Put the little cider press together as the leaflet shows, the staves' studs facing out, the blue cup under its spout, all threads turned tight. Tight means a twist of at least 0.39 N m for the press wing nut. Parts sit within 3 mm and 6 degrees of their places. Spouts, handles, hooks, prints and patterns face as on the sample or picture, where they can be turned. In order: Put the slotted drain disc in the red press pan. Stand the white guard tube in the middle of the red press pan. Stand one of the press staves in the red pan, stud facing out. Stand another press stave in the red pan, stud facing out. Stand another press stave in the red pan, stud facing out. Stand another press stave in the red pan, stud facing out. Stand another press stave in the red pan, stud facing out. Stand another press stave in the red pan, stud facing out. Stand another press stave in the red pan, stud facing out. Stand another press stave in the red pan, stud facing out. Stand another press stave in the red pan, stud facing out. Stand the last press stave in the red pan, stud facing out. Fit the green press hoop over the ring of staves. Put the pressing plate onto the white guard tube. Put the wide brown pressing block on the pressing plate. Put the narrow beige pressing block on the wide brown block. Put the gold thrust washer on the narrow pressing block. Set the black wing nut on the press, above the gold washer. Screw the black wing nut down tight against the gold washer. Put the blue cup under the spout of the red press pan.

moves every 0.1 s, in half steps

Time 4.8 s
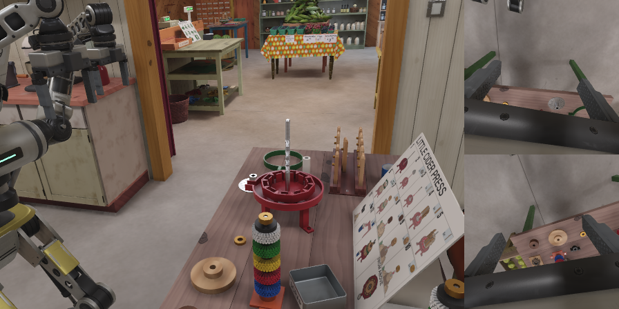C523 R412549442500600500539500592110e353528418 L406558527500600500539500592110e357530572

hold
R500496500 L500496500
R500486500e500486500 L500486500e500486500
R500474500e500470498 L500474500e500472500
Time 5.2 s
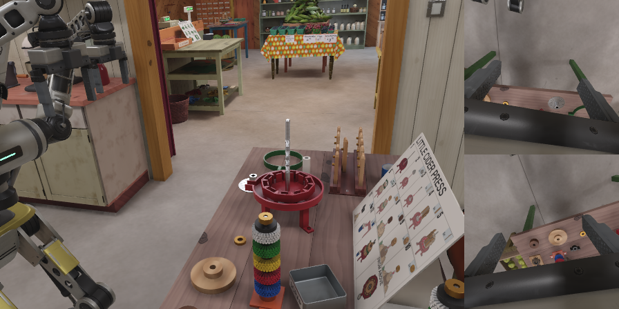C523 R412546442500600500539500592110e353527418 L406556527500600500539500592110e357529572

R500460500e500462500 L500462500e500462500
R500452500e501460510 L500452500e500458498
R500450500e496456520 L500448500e502456496
R500456500e495456514 L500456500e500458498
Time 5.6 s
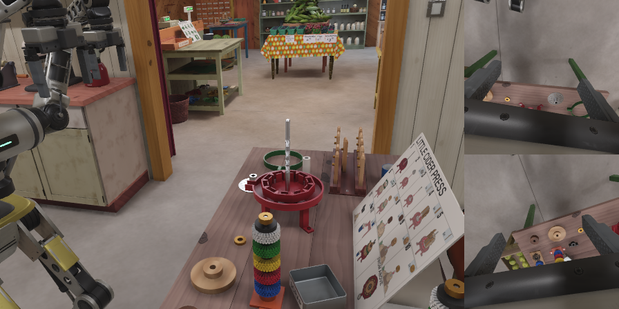C523 R412536442500600500539500592110e353518421 L406545527500600500539500592110e357520571

R500460500e500460502 L500462500e500460500
R500462500e500460498 L500462500e500460500
R500460500e500460500 L500460500e500460500
R500460500e502460498 L500460500e500460502
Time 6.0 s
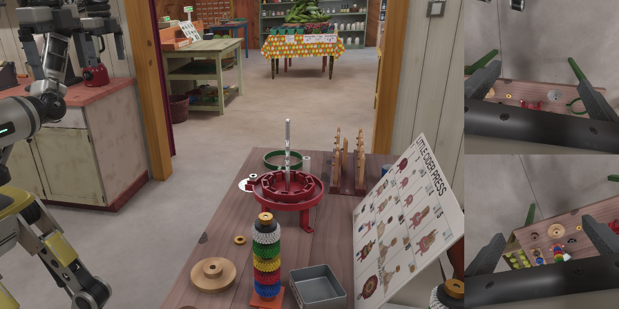C523 R412527442500600500539500592110e352509421 L406537527500600500539500592110e357511571

R500460500e500460500 L500460500e500460500
R500462500e502462496 L500464500e500462500
R500462500e500460498 L500462500e500460500
R500462500e500460500 L500460500e500460500
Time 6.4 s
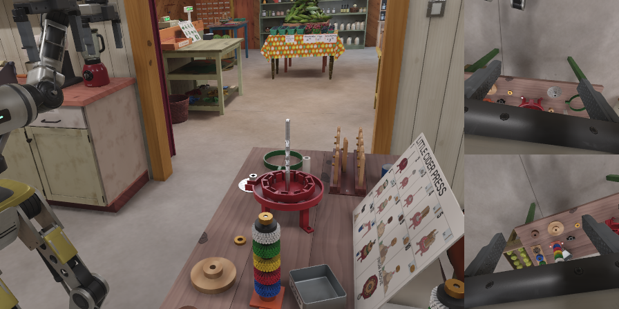C523 R412518442500600500539500592110e353500420 L406528527500600500539500592110e357502571

R500464500e503462492 L500464500e500462502
R500472500e502464480 L500474500e501464506
R502486500e501474484 L500486500e500478504
hold
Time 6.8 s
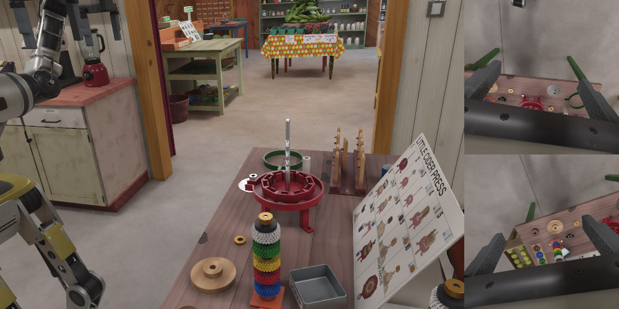C523 R412513442500600500539500592110e353493418 L406523527500600500539500592110e357494572

R500500500
hold
hold
hold
L500500502498498500500
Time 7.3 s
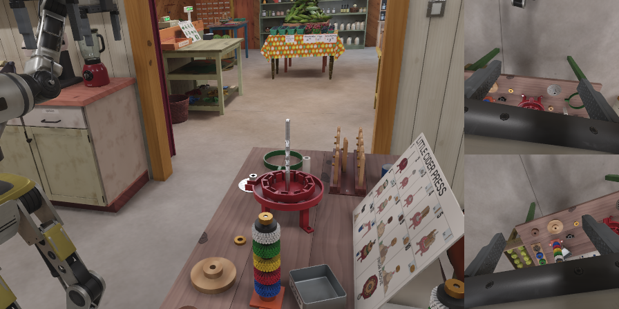C523 R412514442500600500539500592110e353493418 L406523527500600500538500592110e357495572

L501504508496494500500
L501508514490488501500
L502512520486482503500
L504518524482478504500
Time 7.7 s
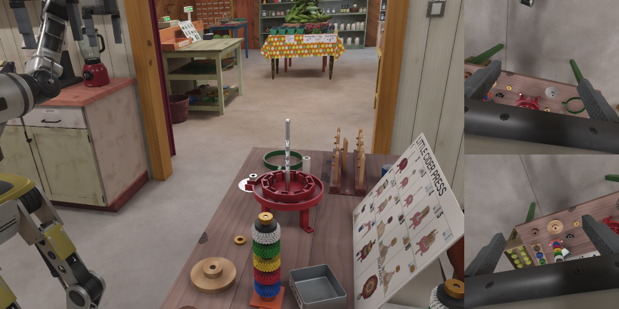C523 R412513442500600500539500592110e353493418 L407525531499600491528509596110e356498576

L504524526476474506500
L504530526473472508500
L506536524471470513500
L507542515467468517500
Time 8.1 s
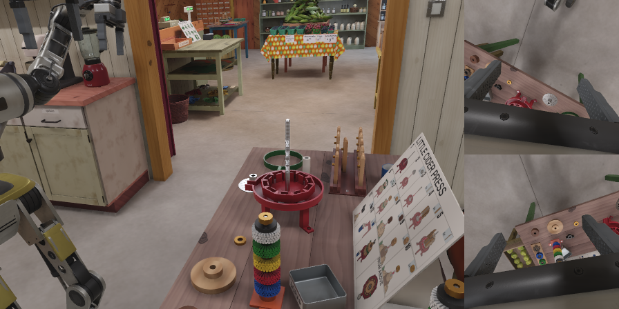C523 R412513442500600500539500592110e353493418 L408533536496595469505531595110e355509586

L508548505466470521500e512576545
L507552493468474525500e524584542
L508552479468476529500e533586533
L507550461469480533500e540586525
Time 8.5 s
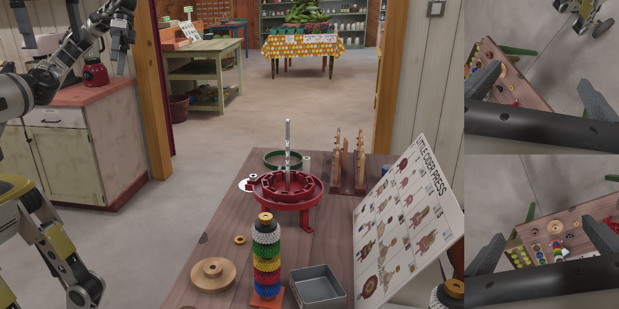C523 R412513442500600500539500592110e353493418 L410544533486582444478552582110e359527595

L503546447473486537500e552584516
L498542434479492538500e561576505
L491536422483498538500e568568494
L482528415489504539500e575560485
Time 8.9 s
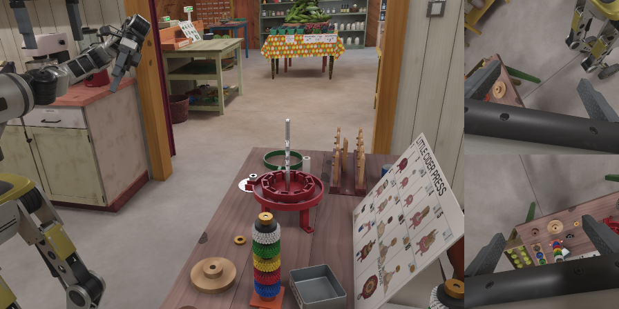C523 R412513442500600500539500592110e353493418 L408553517467565432458555573110e372544596

L474520414497506536500
L468516414505508534500e577532465
Re498496496 L461512417511510531500e577518459
Re500502498 L455512424514512527500e570504456
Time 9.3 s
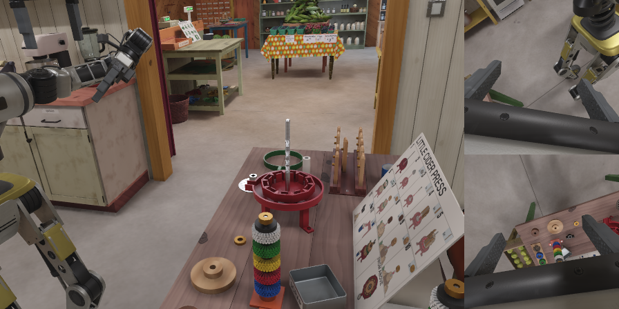C523 R412513442500600500539500592110e353492418 L402556501449558437452542577110e390552589

Re502506500 L450510430520512524500e566492452
L451512440524510520500e556484453
L454512452525508514500e546476458
L457512464525506510500e539476460
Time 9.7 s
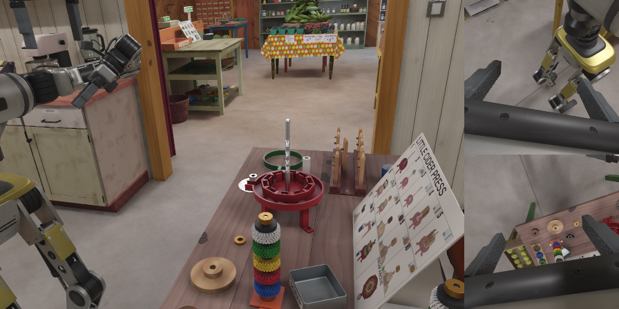C523 R412513442500600500539500592110e353493418 L391559487435559452454520586110e403548578

L463512471523504508500e531474463
L468512479518504504500e523478470
L475510484516502503500e518480474
L483508489514500503500e513486483
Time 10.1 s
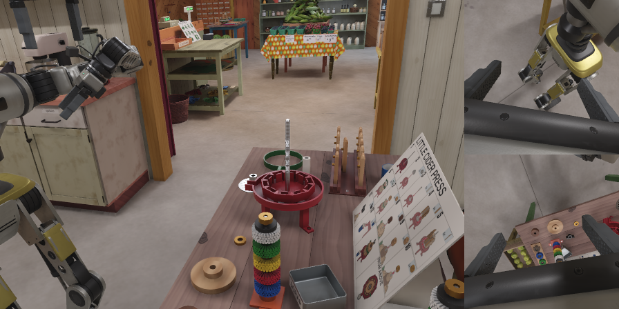C523 R412513442500600500539500592110e353493418 L383562482432564464456502590110e409543571

L490506495508500501500e507490487
L494502499
L498500500
hold
hold
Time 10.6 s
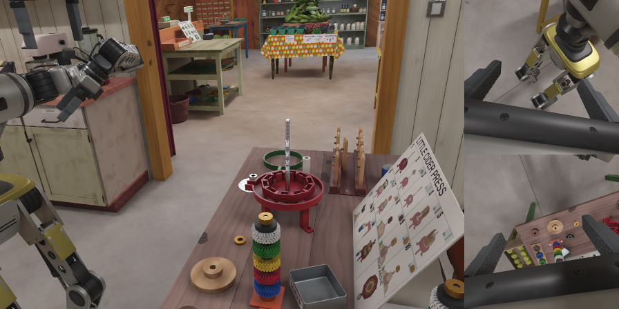C523 R412513442500600500539500592110e353493418 L382562482431564466456500590110e409542570

R497504492500508502500
R492512483500518502500
R487522471502530504500
R482528459505542506500e474490454
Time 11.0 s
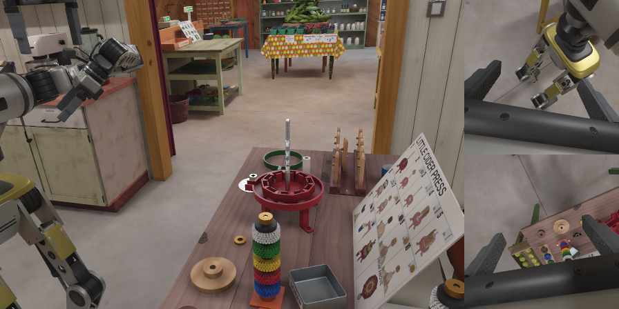C523 R410516438499600501551500586110e351492413 L382562482431564466456500590110e409542570

R479536448507556507500e465490445
R477542440507564507500e460492437
R476546438509568507500e458494435
R476546438511570507500e458504429
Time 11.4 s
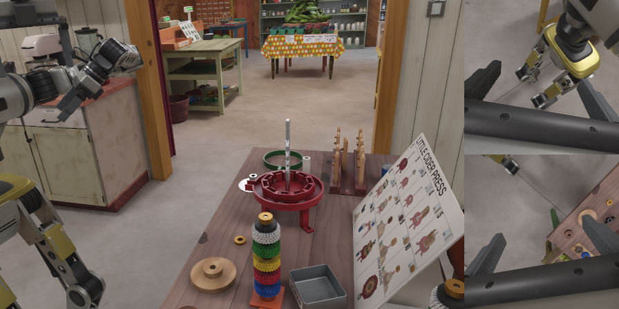C523 R405525426495600508584500554110e342490399 L382562482431564466456500590110e409542570

R476546438510570505500e459514423
R478546436510568503500e459526417
R480546435512568501500e456534414
R480544435512570501500e453540418
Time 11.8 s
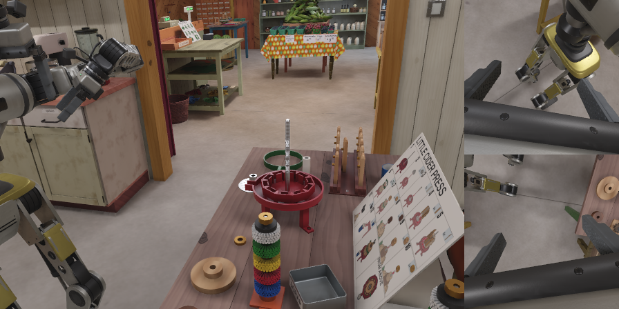C523 R400536412500598519600499504110e333496381 L382562482431564466456500590110e409542570

R480544435510570499500e451548422
R480546437510570497500e445552429
R482546435510570495500e442554437
R482546433510570495500e441558443
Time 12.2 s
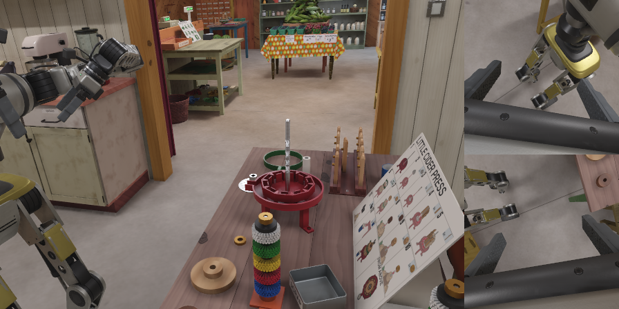C523 R396546397514596524588499452110e320507365 L382562482431564466456500590110e409542570

R482546433509570493500e439560449
R482544431509568491500e440564455
R482544431507568491500e441562465
R484544431505568492500e445562473
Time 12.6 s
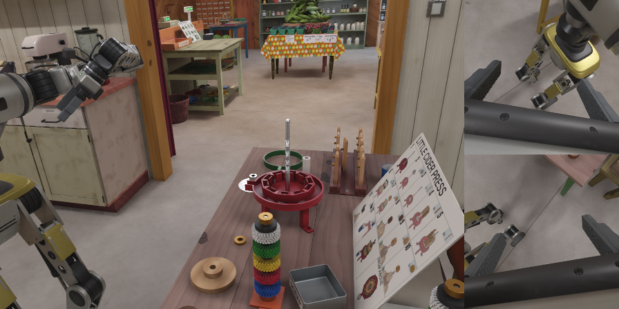C523 R392556382531593519551500414110e307521355 L382562481431564466456500590110e409542570

R485538439503560492500e454556480
R487532449501550492500e463540489
R491522465502536496500e475526494
R494512478502522498500e486520495
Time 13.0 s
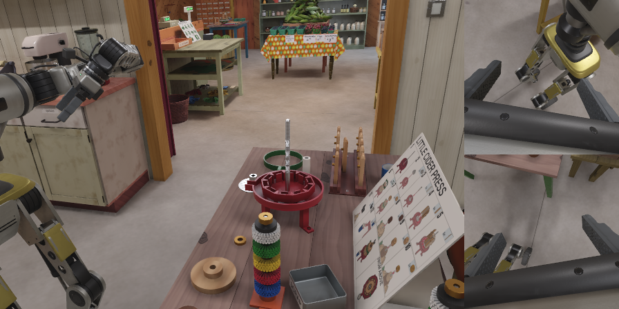C523 R389563371541591507515500401110e298531352 L382562482431564466456500590110e409542570

R497508488500510498500
hold
hold
hold
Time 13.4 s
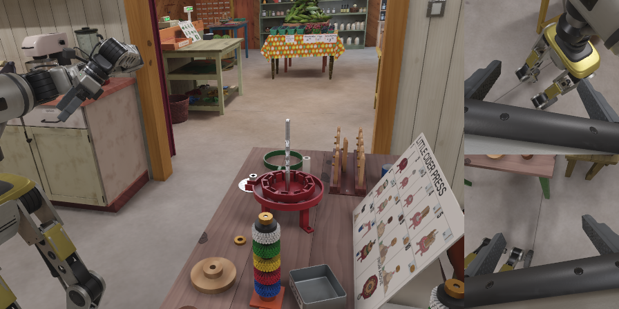C523 R389564370542590505511500401110e297532352 L382562482431564466456500590110e409542570

B500500503
B500500510
B500500521
B500500532
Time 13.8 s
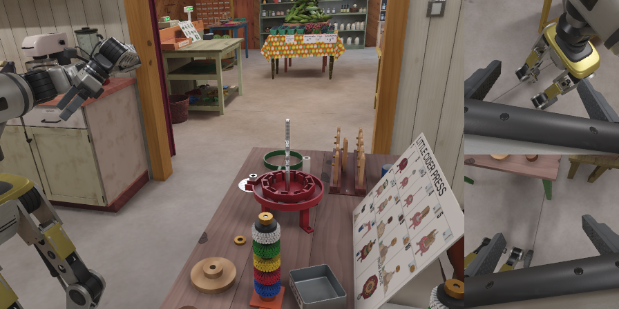C523 R394564373542590507515500401110e301532351 L382562484433564463452500588110e407542573

R502498502 B500500542
B500500551
L500500502 B500500559
B500500565
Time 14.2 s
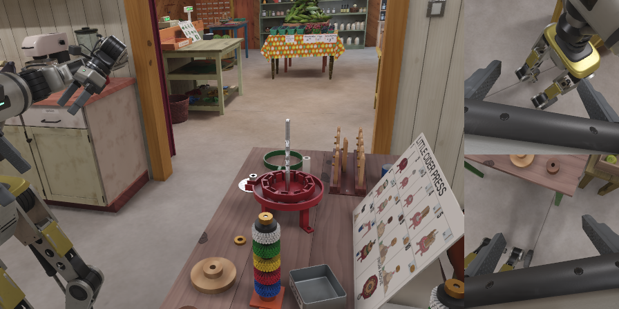C523 R410564387540591513531500405110e321532350 L380562495440564452438500578110e391542585

R500500502 B500500571
B500500575
B500500576
R500500500 B500500576
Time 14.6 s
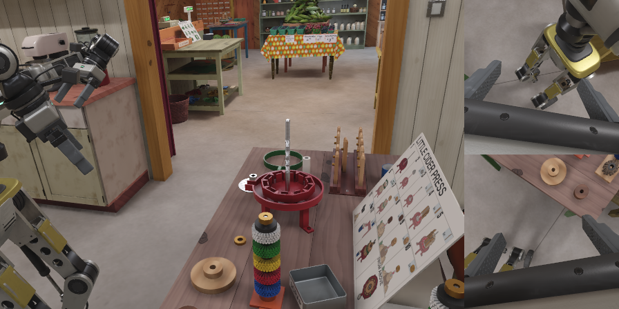C523 R429564411536591522552500415110e350532354 L375562509453564440421500562110e365542599

B500500576
B500500573
B500500568
R500500500 B500500562
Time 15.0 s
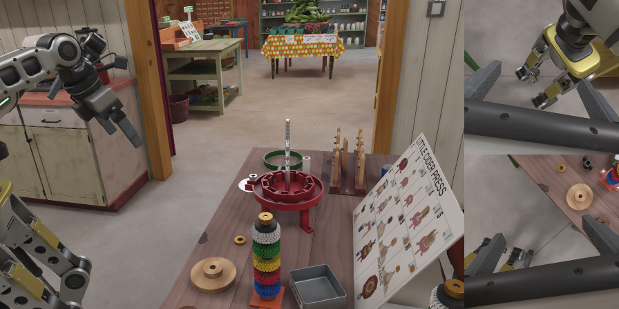C523 R441564437530591530570500428110e377532365 L367562521467564431410500543110e337542607

B500500556
B500500547
B500500537
R500500497 B500500527
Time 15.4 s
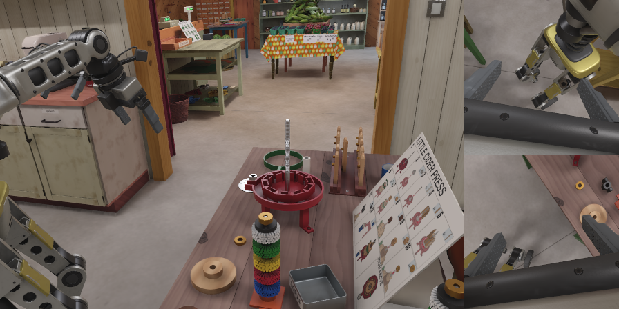C523 R446564454526591533579500438110e394532375 L361562527477564427405500531110e317542608

L501500498 B500500517
R500500497
B505500501
B512500502
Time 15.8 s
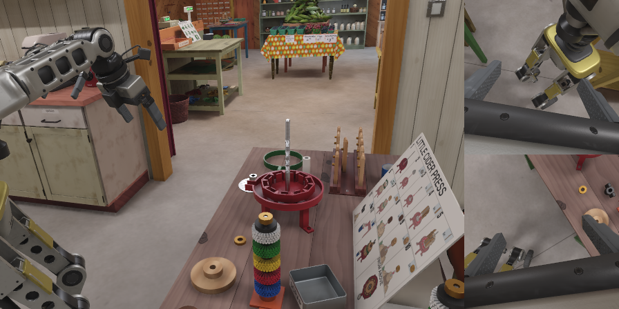C523 R447564457526590534580500440110e397532378 L361562528478564426404500529110e314542608

B521500505
B529500507
B536500508
B543501510
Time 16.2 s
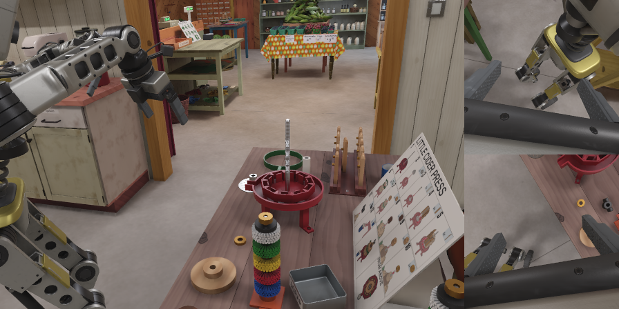C523 R460564465525590535581500442110e410532384 L372562535480564426404500526110e323542613

B549501511
B554500512
B559500513
B563501514
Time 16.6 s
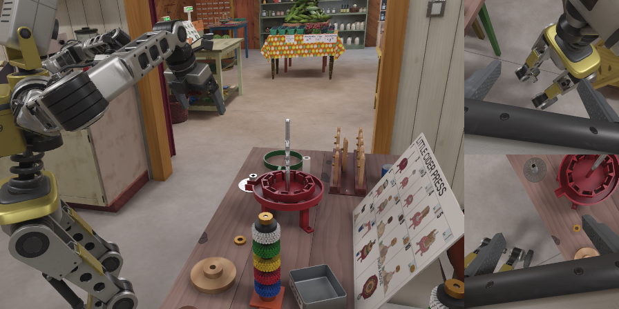C523 R483564481523590536584500445110e435532398 L393562548483564425403500523110e339542623

B566501515
B568501516
B569501516
B569501515
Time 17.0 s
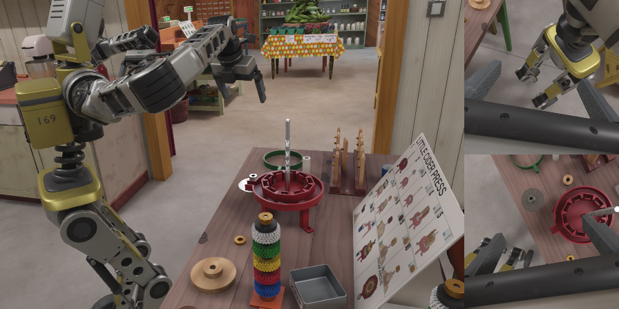C523 R510564503522590537586500449110e466532416 L417562565486564424402500518110e359542637

B568501515
B566501515
B564501515
B560501514
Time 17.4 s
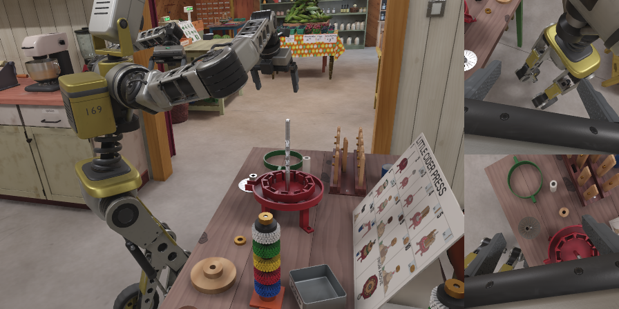C523 R535564524520591538588500453110e496532436 L439562582490564424401500513110e379542652

B555501513
B550501511
B544500510
B537500508
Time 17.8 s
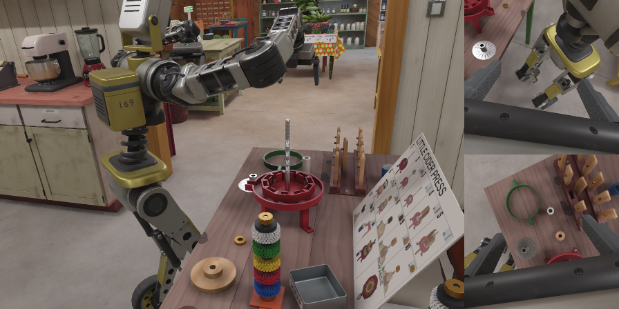C523 R553564541518591538590500456110e517532452 L455562595492564424401500510110e393542664

B530500507
B522500505
B514500503
B506500501
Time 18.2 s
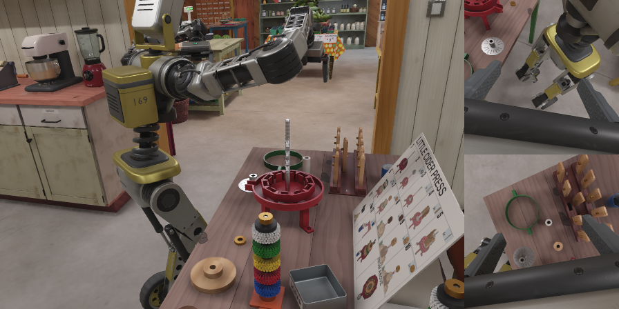C523 R560564548518591538591500458110e527532460 L461562601493564423400500509110e400542669

B502500497
B501500490
B502500481
B503500472
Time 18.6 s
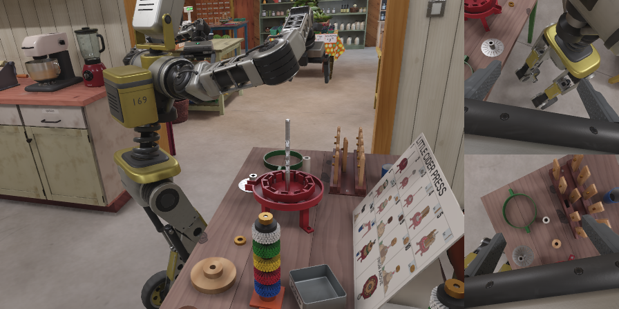C523 R561564543520590538589500454110e525532457 L464562599490564424401500513110e404542671

R500500497 L502500499 B503500464
B504500457
B505500450
B506500443
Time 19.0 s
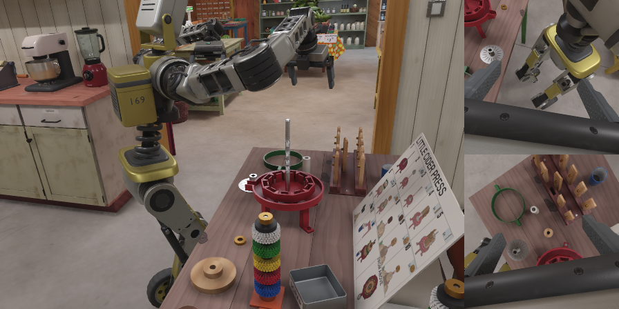C523 R561564525525590535581500442110e515532447 L473562595480564426404500527110e422542674

L500500500500502500500 B506500437
R500500497 B506499433
L501500498 B507499428
B507499425
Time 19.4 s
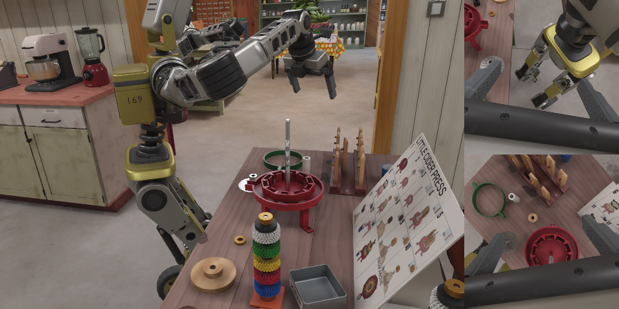C523 R556564498532590529567500426110e495533432 L486562586464564432412500547110e452542674

B507500422
B507500420
B508500419
B508499420
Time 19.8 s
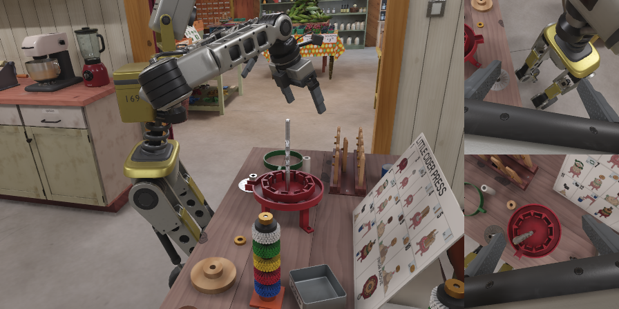C523 R544564470538590520547500412110e469533421 L497562572448564443426500568110e486542666

B507499421
B507499423
B507500426
B507500430
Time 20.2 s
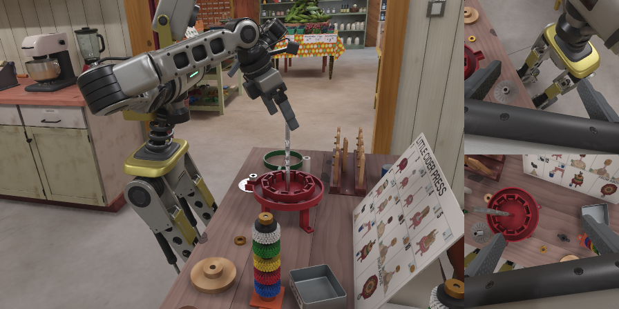C523 R526564447541590511525500403110e441533417 L505562557436564457444500583110e516542651

B506500435
B505499441
B505499446
B505500453
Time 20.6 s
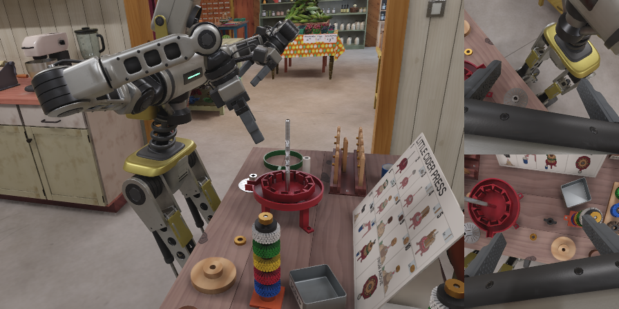C523 R510564433543590503507500400110e420533418 L508562545430564469460500592110e537542634

R502500502 L500500502 B504500460
B503500468
B502500476
B501500485
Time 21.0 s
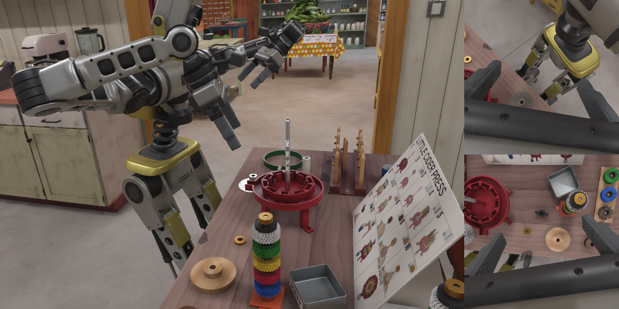C523 R501564427543590499498500400110e408532421 L509562539427564476468500595110e547542623

R502500502 L500500502500498500500 B500500493
hold
hold
hold
hold
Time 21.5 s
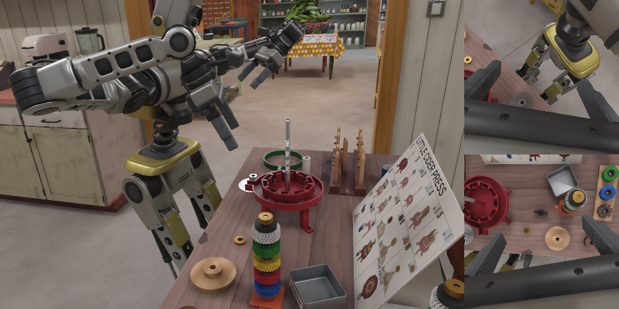C523 R500564427543590499497500400110e407532421 L509562538427564475468500595110e548542622

hold
E496506
E482527
E461558
E442585
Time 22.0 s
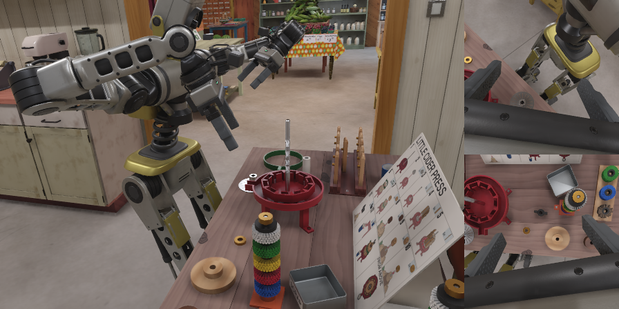C523 R500564427543590499497500400110e407532421 L509562538427564475468500595110e548542622

E434597
E441587
E460558
hold
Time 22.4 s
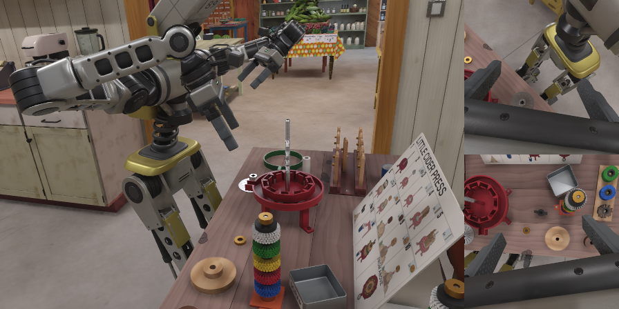C523 R500564427543590499497500400110e407532421 L509562538427564475468500595110e548542622

hold
hold
hold
hold
hold
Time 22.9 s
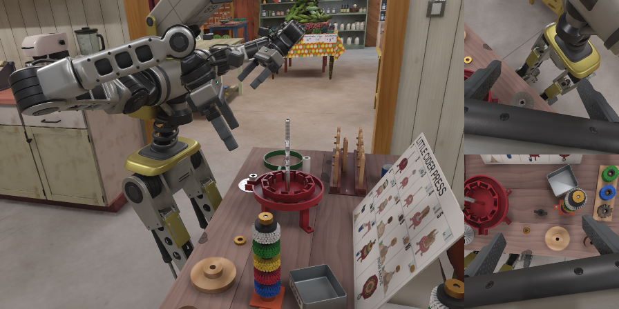C523 R500564427543590499497500400110e407532421 L509562538427564475468500595110e548542622

L500512500
L501528497500498500490
L501550494
L501570494500496500482
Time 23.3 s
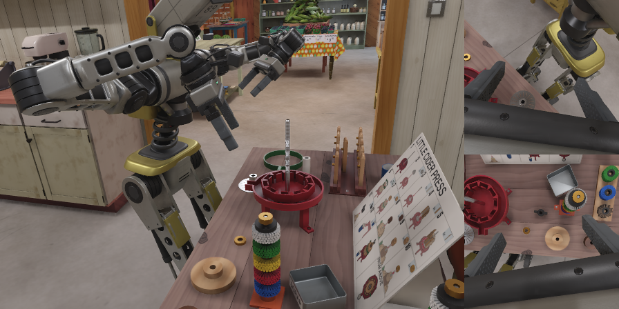C523 R500564427543590499497500400110e407532421 L509570538428564475467500594090e548545623

L503592493500496500500
L503608491500494500489e500534504
L503616491500494500500e503532498
L503618491499494498489e502534496
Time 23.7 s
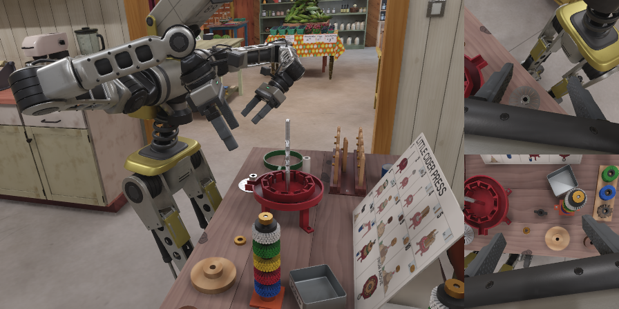C523 R500564427543590499497500400110e407532421 L509594536428564472463500593068e548552623

L503618491499494498500e504540488
L503616491502494499489e506540484
L503616491502494499500e507540478
L503612491499494498493
